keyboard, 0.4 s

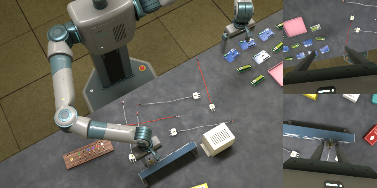R -94 1709 496, 7 99 -12, -87 0 -49, 48. L 336 1535 1018, 0 100 0, -91 0 -42, 128. Base. Camera 2573, -7 89 45, 100 8 0

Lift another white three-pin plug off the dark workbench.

R> a1 r21 w3 L> a16 f10 s18 q7 j3 x39
